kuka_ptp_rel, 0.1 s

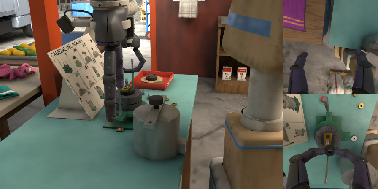R joints 98 30 -114 91 -70 6 -18, 416 -262 185, -1 0 -100, -98 20 1, 20, tips 0 -21 130, 0 16 130. L joints 121 44 -114 101 -84 20 -126, 393 339 328, 0 0 -100, 0 -100 0, 126, tips 0 75 146, 0 -74 147. Torso joints 603. Base. Camera 327 846 522, 4 -93 -36, -100 -3 -3

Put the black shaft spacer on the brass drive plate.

R: PTP_REL {A1 -0.58, A2 -0.37, A3 -0.17, A4 -0.96, A5 0.41, A6 -0.13, A7 -0.49}
R: GRIP(5.8)
